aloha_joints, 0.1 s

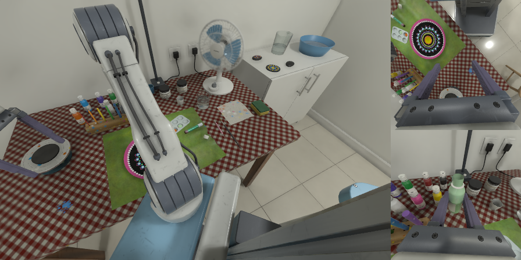R joints 38 42 121 -151 49 -9, 667 -602 138, 41 -80 -44, -89 -46 0, 32. L joints -38 26 78 14 82 42, 595 -132 303, -22 -13 -97, -13 99 -10, 80. Torso joints 644. Camera 187 -72 631, 22 -60 -76, -94 -34 0
[-0.661, 0.447, 1.368, 0.239, 1.426, 0.733, 1.00, 0.662, 0.735, 2.120, -2.627, 0.864, -0.153, 0.40, 0.644]

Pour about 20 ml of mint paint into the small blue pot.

[-0.577, 0.589, 1.264, 0.383, 1.462, 0.717, 0.96, 0.492, 0.748, 2.297, -2.558, 1.055, -0.059, 0.31, 0.644]
